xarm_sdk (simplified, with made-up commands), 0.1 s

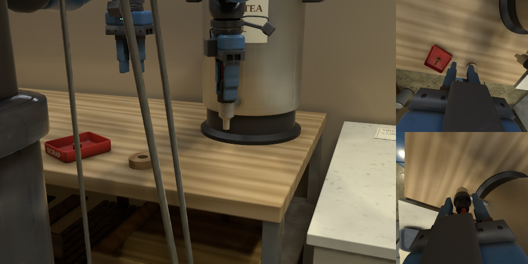R 592 -4 144, 0 0 -100, 82 58 0, 49. L 568 210 189, 0 0 -100, -1 -100 0, 28. Base. Camera -345 -303 357, 89 35 -30, 36 -93 -1
right.set_servo_cartesian([591.7, -4.5, 143.8, 179.9, 0.0, 125.3])
right.set_gripper_position(440)
left.set_servo_cartesian([567.7, 210.4, 189.1, 179.9, 0.2, -0.5])
left.set_gripper_position(249)
base.move(0.0, 0.0, 0.0)

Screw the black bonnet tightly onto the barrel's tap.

right.set_servo_cartesian([591.9, -4.5, 144.4, 180.0, 0.0, 125.2])
right.set_gripper_position(78)
left.set_servo_cartesian([567.7, 210.5, 189.1, 179.9, 0.2, -0.5])
base.move(0.0, -0.1, 0.0)
